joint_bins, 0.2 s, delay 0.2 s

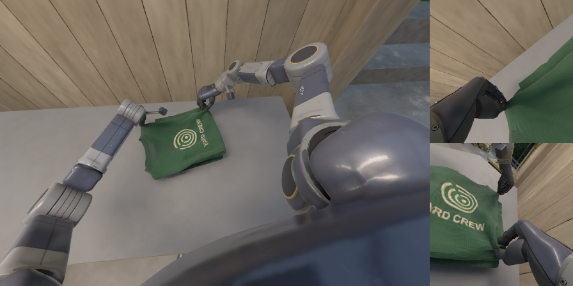R joints 38 84 -127 44 -11 51 85, 617 -256 100, 6 13 -99, 45 88 14, 0, tips 16 38 125, 22 53 126, 6 52 126, -12 47 122, -28 49 109. L joints 6 56 -64 56 14 -63 39, 665 43 101, 10 19 -98, -98 16 -7, 0, tips 14 -45 124, 19 -58 126, 5 -48 125, -12 -47 121, -28 -49 109. Torso joints 642. Base. Head -28 58. Camera 96 -34 689, 46 -25 -85, -47 -88 0

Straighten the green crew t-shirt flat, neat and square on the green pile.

127 127 128 125 128 130 128 0 128 128 128 128 128 128 128 128 128 128 128 128 128 128 128 125 130 129 122 130 131 126 0 128 128 128 128 128 128 128 128 128 128 128 128 128 128 128 128 128 128 128 128 128
